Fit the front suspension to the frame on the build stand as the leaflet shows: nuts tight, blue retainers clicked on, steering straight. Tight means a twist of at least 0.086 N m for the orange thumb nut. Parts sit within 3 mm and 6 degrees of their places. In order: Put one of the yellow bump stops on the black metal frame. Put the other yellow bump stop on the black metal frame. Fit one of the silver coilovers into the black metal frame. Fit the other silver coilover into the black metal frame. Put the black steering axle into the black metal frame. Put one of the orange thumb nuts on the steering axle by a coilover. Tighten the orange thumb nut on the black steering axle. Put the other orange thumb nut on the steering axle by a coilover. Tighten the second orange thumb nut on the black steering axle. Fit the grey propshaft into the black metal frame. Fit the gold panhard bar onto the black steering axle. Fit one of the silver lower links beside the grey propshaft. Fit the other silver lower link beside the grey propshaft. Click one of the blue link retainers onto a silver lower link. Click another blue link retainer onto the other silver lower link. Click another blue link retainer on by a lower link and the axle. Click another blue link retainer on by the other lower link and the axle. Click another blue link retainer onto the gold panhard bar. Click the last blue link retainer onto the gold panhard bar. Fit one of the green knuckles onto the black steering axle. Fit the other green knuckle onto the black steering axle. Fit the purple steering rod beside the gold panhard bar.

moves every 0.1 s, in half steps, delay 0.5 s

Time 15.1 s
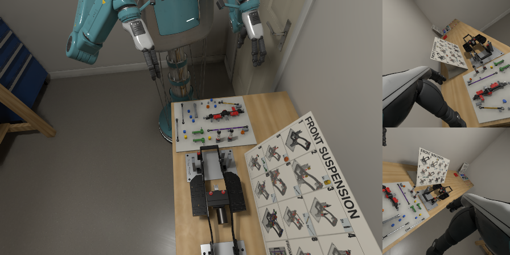C556 R463605385500600500540500408096t515488623i521606624m504606625e397603408 L548615407500600500460500592096t515512623i521394624m504394625e551620476

hold
B500498501
B501494505
B503489510
B505483515
B506477520
B507471524
B508466529
B510461533
B512457537
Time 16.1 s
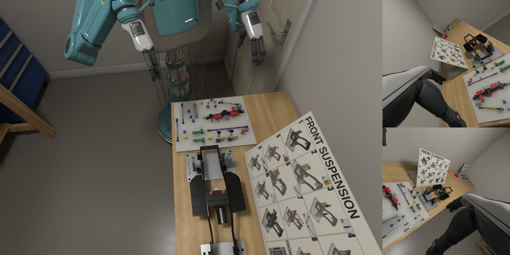C556 R463605383500600500542500409096t515488623i521606624m504606625e397603406 L547614407500600500458500591096t515512623i521394624m504394625e549620476

B513453541
B514449544
B515445547
B517442551
B518439553
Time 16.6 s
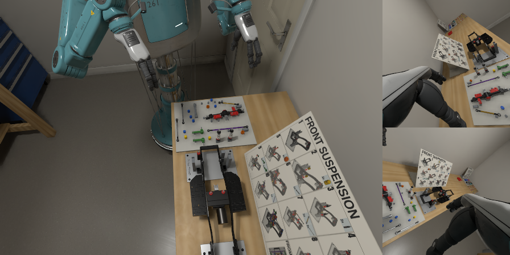C556 R461605371500600500552500414096t515488623i521606624m504606625e393603388 L542614404500600500448500586096t515512623i521394624m504394625e538620473

B518436555
B519434557
B519433559
B520432560
B520431560
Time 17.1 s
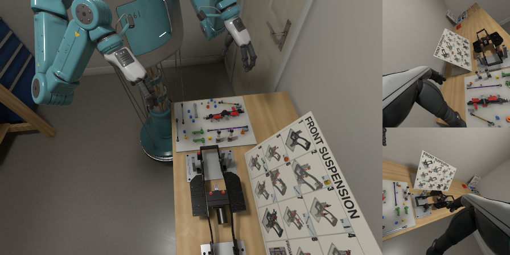C556 R461605351500600500566500425096t515488623i521606624m504606625e391603356 L535614398500600500434500575096t515512623i521394624m504394625e519620465

B520430560
B520430560
B520431559
B520433558
B519435557
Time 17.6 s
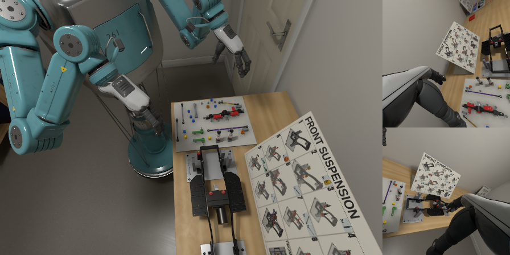C556 R466605326500600500581500442096t515488623i521606624m504606625e397603317 L528614389500600500419500558096t515512623i521394624m504394625e497620451

B518436556
B517438554
B516442551
B516445547
B515449544
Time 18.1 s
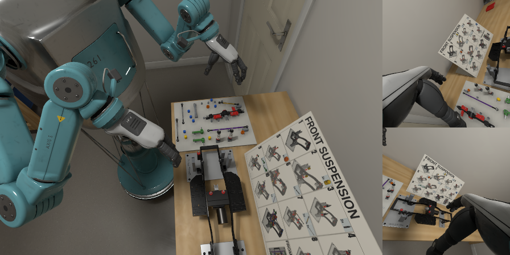C556 R477605302500600500592500462096t515488623i521606624m504606625e411603277 L523614377500600500408500538096t515512623i521394624m504394625e479620431

B513453541
B511457537
B510461533
B509466529
B507471525
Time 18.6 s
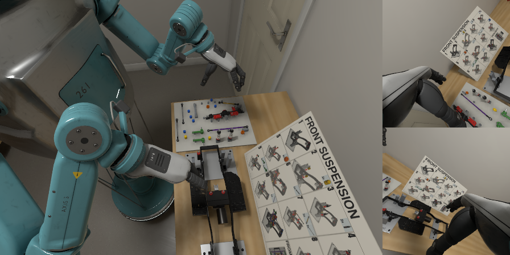C556 R490605285500600500598500481096t515488623i521606624m504606625e432603247 L521614367500600500402500519096t515512623i521394624m504394625e467620411

B505477520
B504483515
B503488510
B502494506
hold
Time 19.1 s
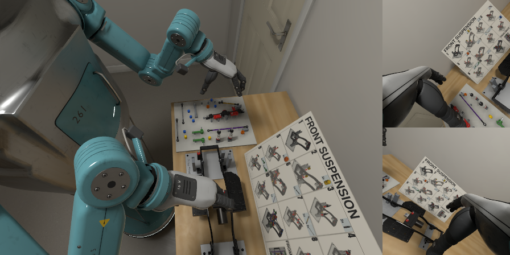C556 R501605275500600500600500494096t515488623i521606624m504606625e449603228 L521614360500600500400500506096t515512623i521394624m504394625e461620396

hold
hold
hold
hold
hold
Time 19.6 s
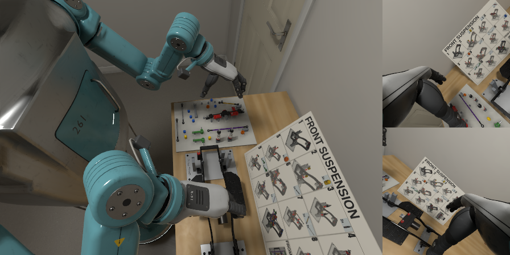C556 R505605272500600500600500498096t515488623i521606624m504606625e456603222 L521615358500600500400500502096t515512623i521394624m504394625e459620390

hold
hold
Li499500500m500507500
Li497500500m500533494
Li495500500m501556473
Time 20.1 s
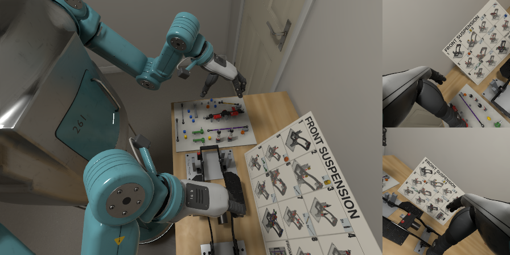C556 R505605272500600500600500498096t515488623i521606624m504606625e456603222 L521615359500600500400500502096t515512623i521394624m504394625e459620390

Li495500500m502552456
Lm503530459
hold
Lm500503492
Lm500501495
Lm500500496
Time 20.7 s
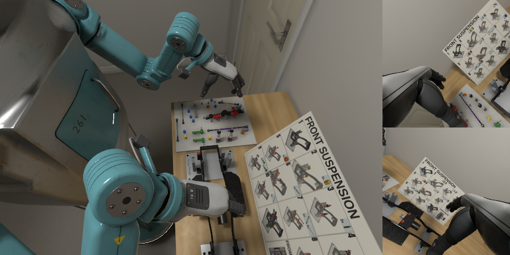C556 R505605272500600500600500498096t515488623i521606624m504606625e456603222 L520615359500600500400500502087t515512623i519394624m503426619e459620390

hold
hold
L503498501502506499500
L508496503505514496500e507492523
L513494505508522494500e512486543
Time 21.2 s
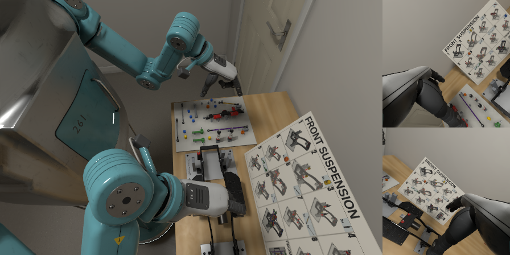C556 R505605272500600500600500498096t515488623i521606624m504606625e456603222 L520615359500600500400500502072t515512623i515395624m506457577e459620390

L516494506512530492500e514480558
L517494508514538491500e513472569
L515498513514542493500e512464581
L509500520515544495500e508454591
L502502528513546499500e503446600
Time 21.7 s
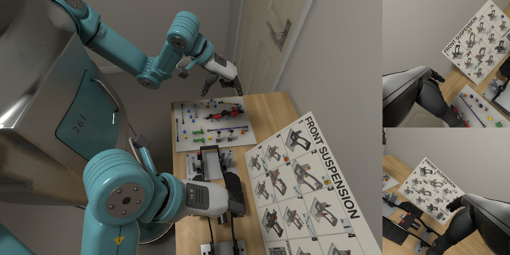C556 R505605272500600500600500498096t515488623i521606624m504606625e456603222 L521614359502600502400502507072t515512623i515395624m506456575e460619392

L496504537511546504500e496436604
L488504545506540508500e488430601
L483502552501534511500e477426597
L478498557497528512500e467424590
L477492559493520512500e461424580
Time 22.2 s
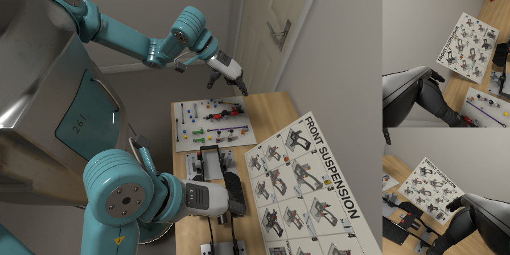C556 R505605272500600500600500498096t515488623i521606624m504606625e456603222 L525613362511599513408505540072t515512623i515395624m506456574e463611411

L476488558488514512500e455430570
L477486555487508510500e455438559
L479484550486502509500e456446547
L484482541488498508500e462456536
L488484530489498505500e468464526
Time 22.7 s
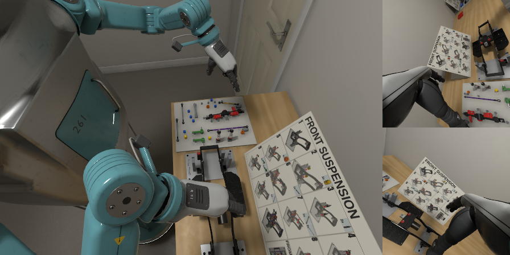C556 R505605272500600500600500498096t515488623i521606624m504606625e456603222 L522614374509599514427497569072t515512623i515395624m506456574e459593436

L491488519493498503500
L496494511
hold
hold
hold
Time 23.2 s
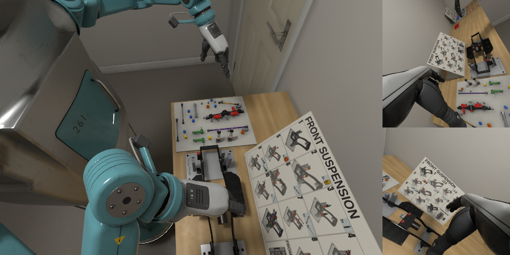C556 R505605272500600500600500498096t515488623i521606624m504606625e456603222 L516610387501600504432498573072t515512623i515395624m506456574e448577451

R512504503504488494500t500502501i500498501m500497500e485492478 Lt500497501i500508502
R525510506508474489500t500508501i500492501m500492500e470486461 Lt500492502i500514502
R529512504510468489500t500511501i500489501m500488500e465492463 Lt500489501i500516501
R528512507510468489500t500512500i500487500m500488500 Lt500488501i500512500
R528512509509468487500t500512500i500489500m500488500 Lt500490500i500510500
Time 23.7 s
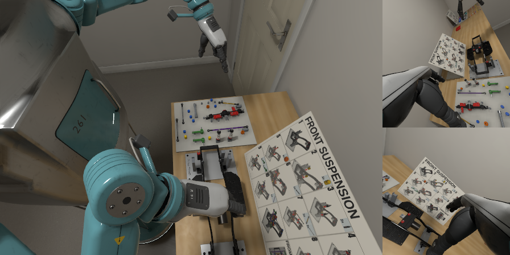C556 R505605272500600500600500498096t515488623i521606624m504606625e456603222 L515608390500600500431500572072t515512623i515395624m506456574e446574453

R530514508509468487500t500512500i500489500m500488500e472516493 Lt500490500i500512500
R531514505509468487500t500514500i500488500m500488500e474518497 Lt500490500i500512500
R529512506509468487500t500513500i500488500m500488500 Lt500490500i500511500
R529512506509468487500t500511500i500488500m500488500 Lt500491500i500512500
R529512506510470489500t500510500i500488500m500488500 Lt500491500i500507500
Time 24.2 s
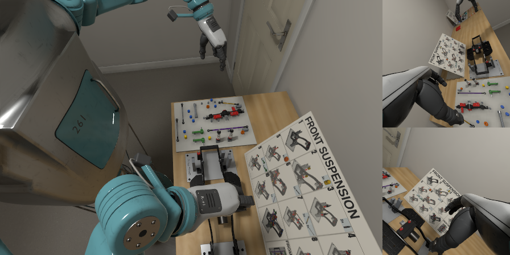C556 R511607274508599508597491521077t515500624i521592625m504593625e450602216 L515608390500600500431500572051t515500625i515412625m506456574e446574453

R531514505510470489500t500509500i500488500m500488500 Lt500491500i500506500
R532512507511468486500t500509500i500488500m500488500 Lt500490500i500504500
R532512507511468486500t500510500i500494500m500495500 Lt500496500i500502500
R529512506509470487500t500508500i500495500m500494500 Lt500491498i501511497m500500499
R529514506509470487500t501507498i500493498m500496499 Lt500497500i500501500m499500500
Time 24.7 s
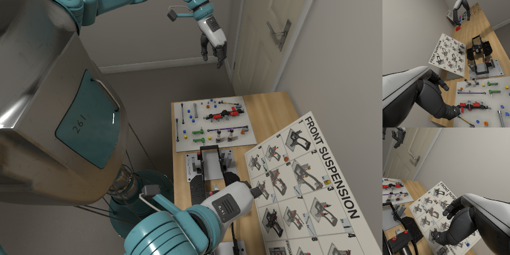C556 R520610276515597519585478547042t515518624i521574626m504575625e444604214 L515608390500600500431500572028t515486625i515430626m506456574e446574453

R532514507509468487500t499500500i500498500m500498500 Lt500495499i500504499m500501500
R532512507507468488500t500503499i500497499m500499499 Lt501486497i501510497m500500498
R532512507507468488500t501513496i499492497m500496498 Lt500499500i500499500m501500500
R532514507509468487500t500499500i500501500m500500501 Li499494501
R532514507510468489500t501506498i500497499m500497499 Lt499506502m500500501
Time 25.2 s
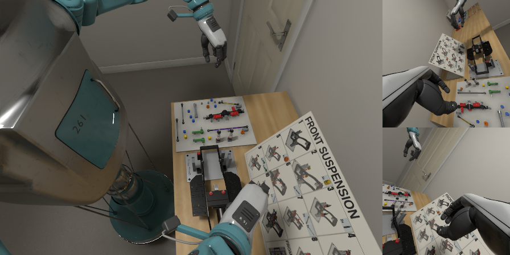C556 R528614279519593532566464566016t515531624i521562626m504562626e445605216 L515608390500600501431500572012t515475624i516438624m506456574e446574453

R531512505507470488500t499493502i501506502m500502501 Li499495501
R529512506507472488500
R518508505505482491500t499495502
hold
hold
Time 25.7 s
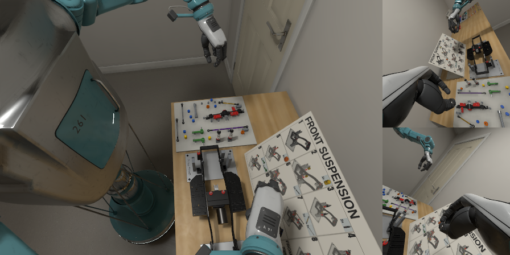C556 R536617281517587546540451578004t516538622i521555624m504559625e454606223 L515608390500600501431500572009t515470624i516437625m507456574e446574453

hold
hold
R502504499 L500506500
R502514499e503518507 L500516500e500522500
R500530500501500502500e503540512 L500530500e502542499
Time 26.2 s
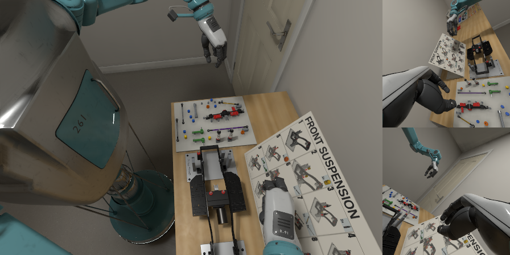C556 R541619282515584553523445581012t515533624i521560625m504560625e463603231 L515608390500600501431500572012t515472625i515435625m506456574e446574453

R501544502e503554512 L500544500e502554499
R503552501e503556512 L502552499498500501500e502558499
R500552500e502556508 L500550500e502556499
R500550500e502554504 L500548500e503552501
R500544500e503552501 L500544500e503548501
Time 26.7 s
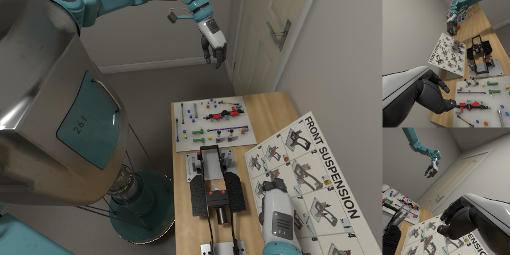C556 R541621282515584552523446581012t515533624i521560625m504560625e463605232 L515611390500600500431500572012t515472625i515435625m506456574e446576453

R500544500e504552503 L500544500e503548501
R500542500e503550501 L500542500e503546501
R500540500e503550501 L500542500e504546500
R500540500e503550501 L501540502e504546500
R498540501e503550501 L500538500e503546501
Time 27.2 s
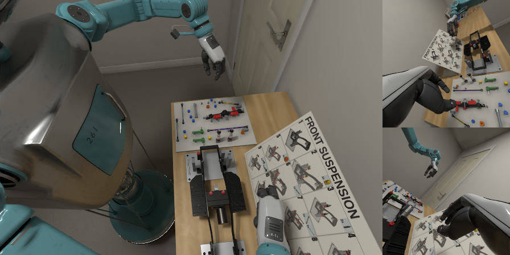C556 R541634282515584552523446581012t515533624i521560625m504560625e463619234 L515624390500600500431500572012t515472625i515435625m506456574e446590453

R500536500e502548499 L500536500e504544503
R500524500e505546497 L500526500e505542502
Re504528498 L498512501e504526500
hold
hold
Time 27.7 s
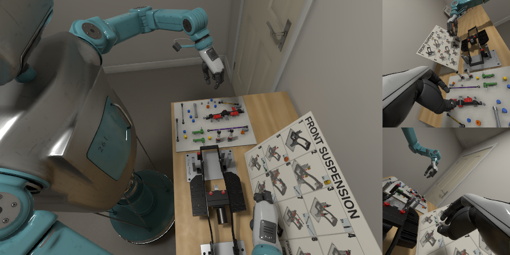C556 R541645282515584552523446581012t515533624i521560625m504560625e464633234 L515635390500600500431500572012t515472625i515435625m506456574e447603453

hold
R500504500 L502502499
hold
L500494500
L497478499502502499500
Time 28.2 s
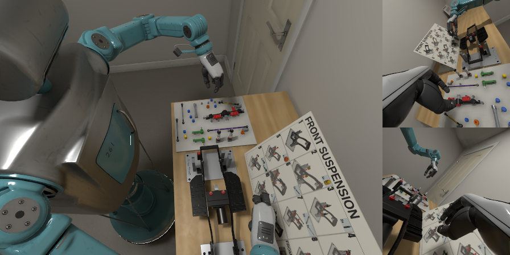C556 R541649282515584552523446581012t515533624i521560625m504560625e464641234 L515639390500600500431500572012t515472625i515435625m506456574e448611453

L494470492502510499500
L485478483500522500500
L477494475500532500500
L472506469500536500500
L470514465500538500500
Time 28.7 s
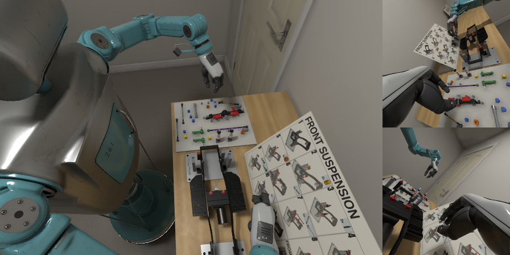C556 R541649282515584553523445581012t515533624i521560625m504560625e464641234 L515638390500600500431500573012t515472625i515435625m506456574e448610453

L468520464498538501500
L467524463498536501500
L467528463500536500500
L467530463500538500500
L467532463501538502500
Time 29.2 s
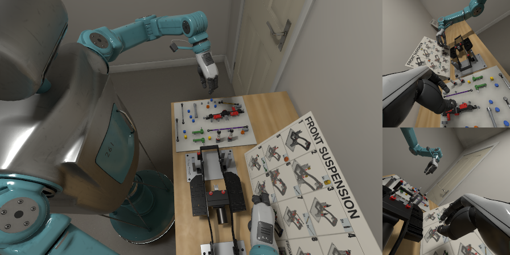C556 R541649282515584552523446581012t515533624i521560625m504560625e464641234 L510635384500600501451500587012t515472625i515435625m506456574e451611452

L467532463501536502500
L467536463500536500500
L467538463500536500500
L467540463500536500500
L468540464500536500500
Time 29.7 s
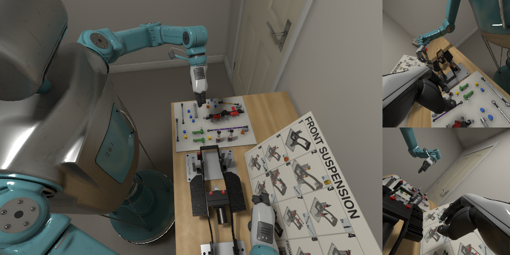C556 R541649282515584552523446581012t515533624i521560625m504560625e464641234 L501642374500600500483500599012t515472625i515435625m506456574e454616449

L469542466500536500500
L473546471500534500500
L480550476500530500500
L486546484500522500500
L492536493
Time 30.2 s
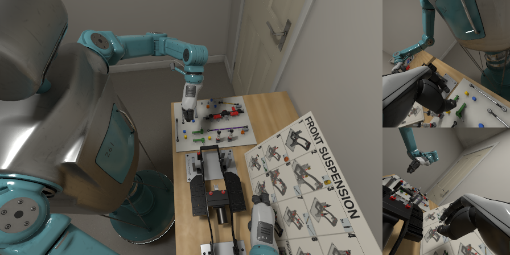C556 R541649282515584552523446581012t515533624i521560625m504560625e464641234 L492652365500600501516499599012t515472625i515435625m506456574e458623442

L497524499
L500512500500500500500
hold
hold
hold
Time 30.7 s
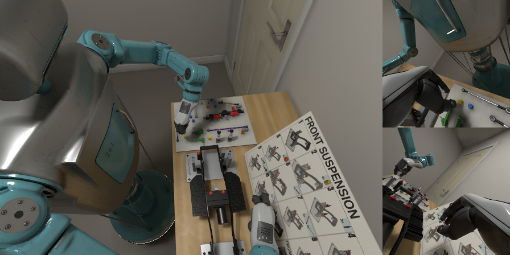C556 R541649282515584552523446581012t515533624i521560625m504560625e464641234 L487664358500600501541499591012t515472625i515435625m506456574e460630436

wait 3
L500522500
L502540499498500501500
L502542499
L501532497
L499520498
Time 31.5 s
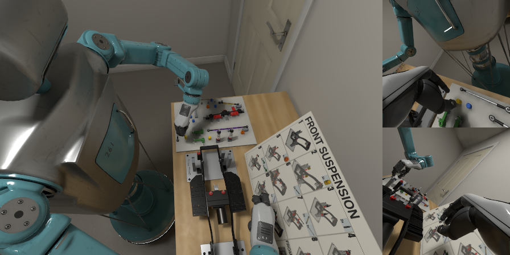C556 R541649282515584553523446581012t515533624i521560625m504560625e464641234 L486666358501600501541499591012t515472625i515435625m506456574e460632435

hold
hold
hold
hold
L502502499501500502500
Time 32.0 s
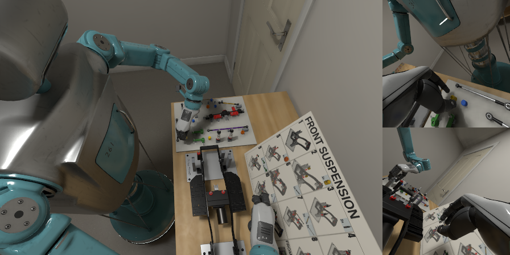C556 R541649282515584552523446581012t515533624i521560625m504560625e464641234 L487674358500600500541500591012t515472625i515435625m506456574e458634435

L502504499
L500506500
L498508501
L500508500
L500506500
L500506500
L500508500
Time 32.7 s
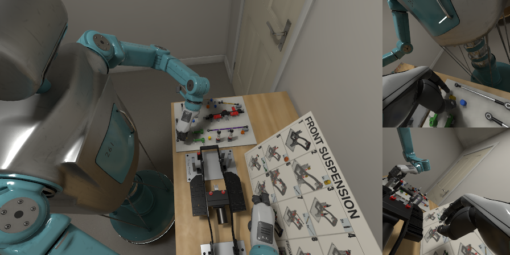C556 R541649282515584552523446581012t515533624i521560625m504560625e464641234 L487675358499600500541500591012t515472625i515435625m506456574e458635434

L500508500
L500506500
L500500500
hold
hold
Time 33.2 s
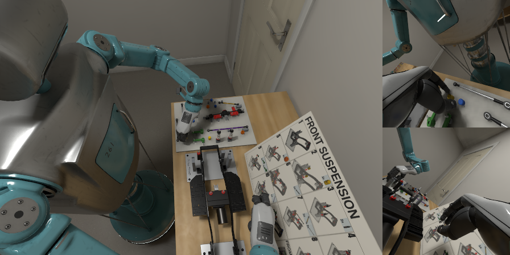C556 R541649282515584553523446581012t515533624i521560625m504560625e464641234 L487677358499600500541500591012t515472625i515435625m506456574e457635434

hold
hold
Lt500500499
hold
hold
L500502500
hold
L500504500
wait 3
L500496500t500500501
L501494502501500497500
hold
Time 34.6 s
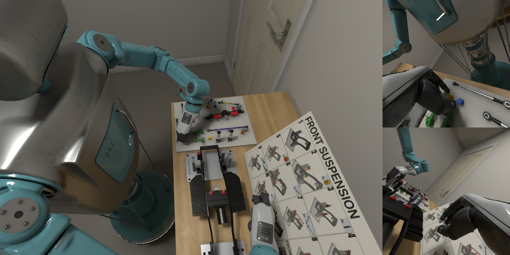C556 R541649282515584553523446581012t515533624i521560625m504560625e464641234 L487678358499600500541500591011t515472624i515435625m506456574e457635434

L500498500
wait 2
Lt500494500i500504500
hold
Lt500494500i500505500
Lt500494499i501505500
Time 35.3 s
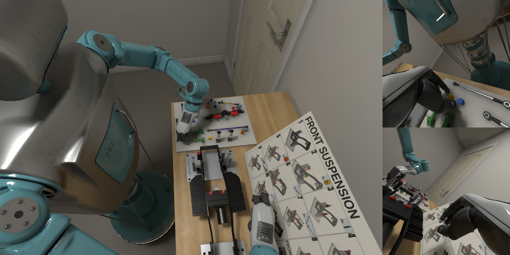C556 R541649282515584553523446581012t515533624i521560625m504560625e464641234 L487677358500600500541500591012t515472625i515435625m506456574e457635434

Lt500494500i501505500
Li501505500
Lt500498499i500503499
Lt501494497i501507497m500500498
Lt501492497i501508497m500500497
Lt501490497i501508497
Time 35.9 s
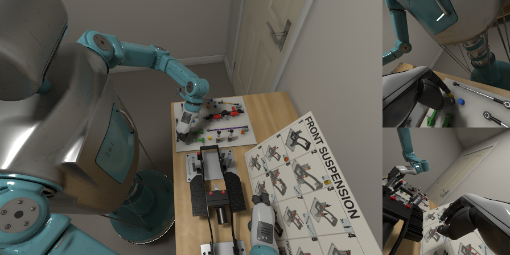C556 R541649282515584552523446581012t515533624i521560625m504560625e464641234 L487677358501600500541500591002t515465625i516440626m506456574e457635434

Lm500500497
L500496500i501508498m500500497
L502480499500498500500t501492498m500500497
L505462496500494500500
L514456487500482500500m500500497
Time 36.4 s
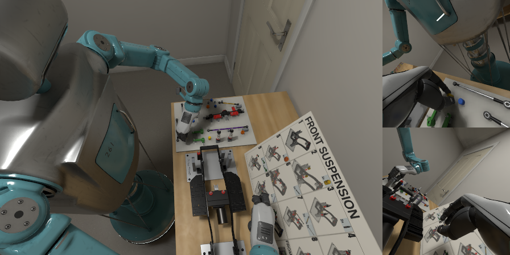C556 R541649282515584552523446581012t515533624i521560625m504560625e464641234 L487677358501600500541500591000t515464624i516442625m506456572e457635434

L525456477498470501500
L532460469498462501500
L535464466498462501500t501491497m500500497
L537468465498462501500
L538470464498462501500
